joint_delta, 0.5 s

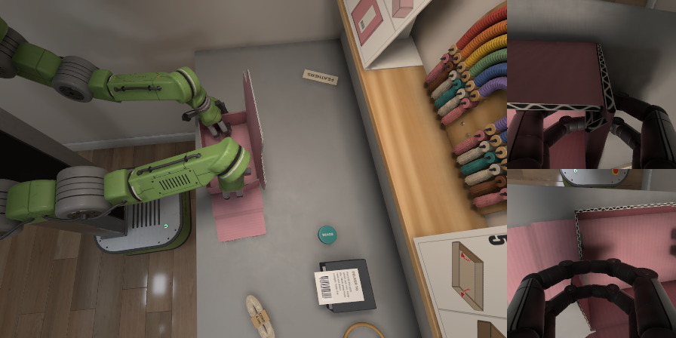R joints -5 0 71 28 54 -128 -36, 544 -126 61, -6 13 -99, 3 99 13, 0, tips 18 -6 129, 18 4 130, -18 5 130, -18 -5 130. L joints -15 -22 67 54 24 -98 -43, 538 103 9, 32 1 -95, -4 100 0, 5, tips 18 11 129, 18 -10 128, -18 -10 128, -18 11 129. Torso joints 655. Base. Camera 595 -368 799, 3 35 -94, 99 -14 -2

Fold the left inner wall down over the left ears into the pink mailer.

R500503494498499503497500t500513491i500480484m500477483r500521484 L484432466588405642469495t500496499i500506498m500505497r500496498
